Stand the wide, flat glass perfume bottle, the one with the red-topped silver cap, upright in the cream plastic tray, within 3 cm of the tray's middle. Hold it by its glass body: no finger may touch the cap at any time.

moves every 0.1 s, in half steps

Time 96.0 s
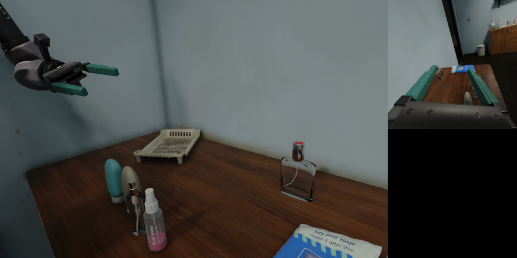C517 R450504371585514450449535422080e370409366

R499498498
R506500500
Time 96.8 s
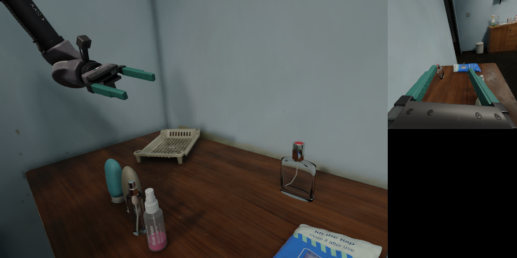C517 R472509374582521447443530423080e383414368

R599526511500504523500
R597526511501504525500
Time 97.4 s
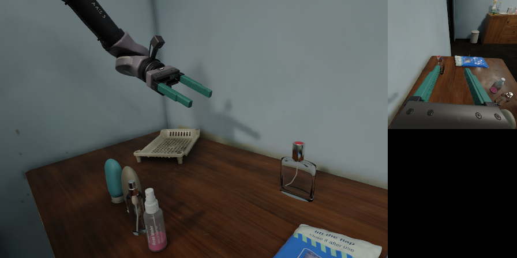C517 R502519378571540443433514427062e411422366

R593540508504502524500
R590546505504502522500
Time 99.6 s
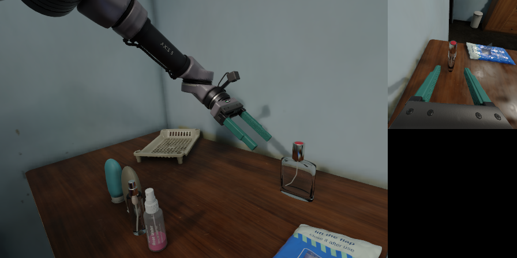C517 R538549377557559443429500429060e442457358

R513512485
R526524474
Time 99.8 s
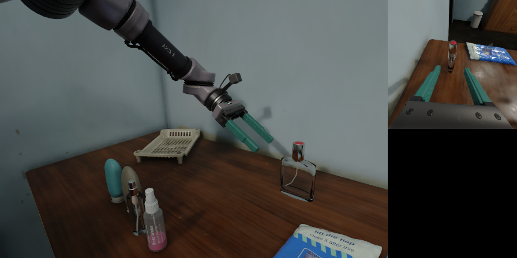C517 R539551375557559443429500429060e443458358

R535534464
R540540455
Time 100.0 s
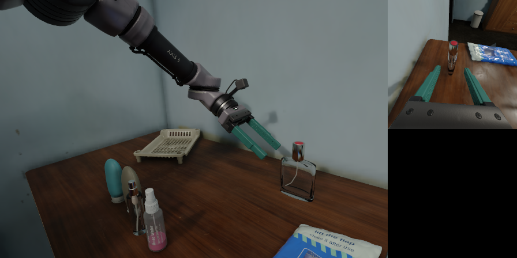C517 R542554373557559443429500429060e446462356

R542540456
R541540458
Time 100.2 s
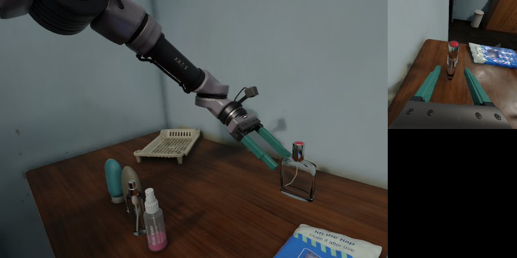C517 R548560367557559443429500429060e449467353

R536536460
R530528467
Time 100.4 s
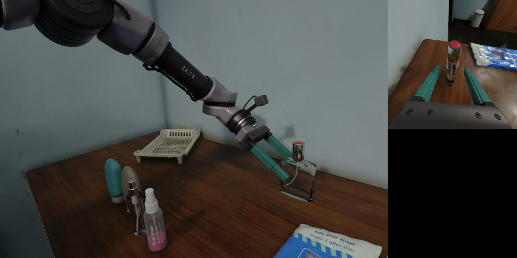C517 R553564362557559443429500429060e451472350

R522522475
R516514482
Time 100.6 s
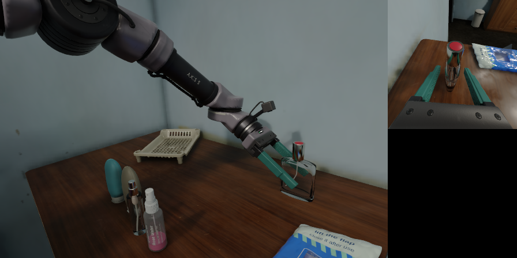C517 R555567360557559443429500429060e453476348

R510508488
hold
